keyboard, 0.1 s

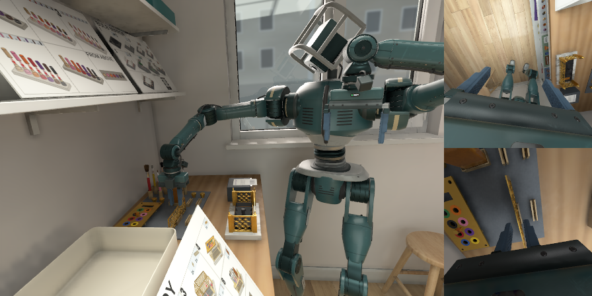R -211 423 845, 0 100 0, 98 0 -18, 24. L 328 138 582, 0 100 0, -84 0 54, 110. Base. Camera 517, -2 24 97, 100 6 0

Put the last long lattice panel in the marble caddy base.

R> f9
